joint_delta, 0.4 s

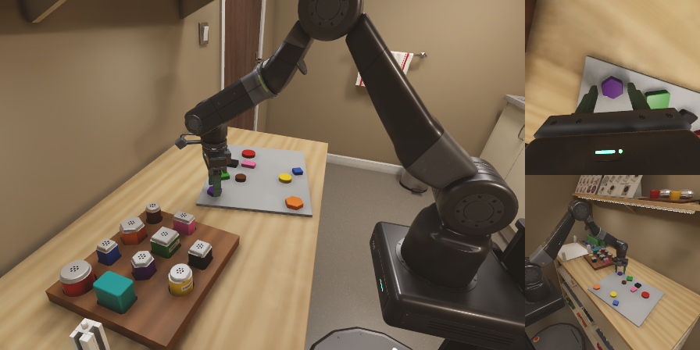R joints 8 55 71 0 54 -39, 630 -149 32, 0 0 -100, 52 -86 0, 55. Torso joints 499. Camera 384 537 497, 13 -86 -50, -98 -20 8

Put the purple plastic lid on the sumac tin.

R500508501500490500500
